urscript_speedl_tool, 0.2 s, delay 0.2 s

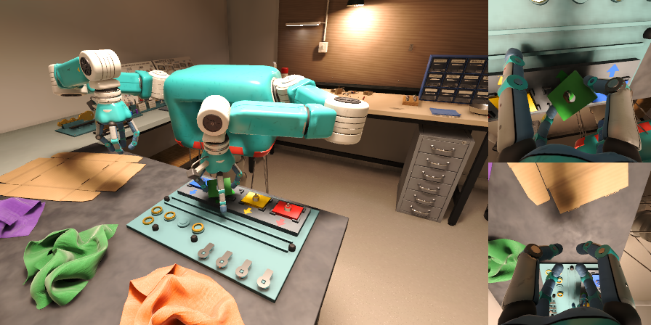R -350 269 640, -1 100 -1, 97 1 25, 33, tips 0 -23 123, 23 0 123, 0 23 123, -23 0 123. L -76 362 568, -4 98 20, -98 0 -20, 59, tips 0 36 123, 84 0 118, 0 -36 123, -82 0 119. Base. Camera 1221, -1 46 89, 100 3 0

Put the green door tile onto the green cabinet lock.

speedl(in_tool([0.000, 0.000, 0.000, 0.00, 0.00, 0.00]), a=5) # right
rq_move(189) # right
set_thumb([0.000, 0.000, 0.000]) # right
set_index([0.000, 0.000, 0.000]) # right
set_middle([0.000, 0.000, 0.000]) # right
set_ring([0.000, 0.000, 0.000]) # right
speedl(in_tool([0.131, 0.005, -0.029, 0.15, 0.29, 1.10]), a=5) # left
rq_move(166) # left
set_thumb([0.000, 0.000, 0.000]) # left
set_index([0.000, 0.000, 0.000]) # left
set_middle([0.000, 0.000, 0.000]) # left
set_ring([0.000, 0.000, 0.000]) # left
set_base([0.000, 0.000, 0.00])
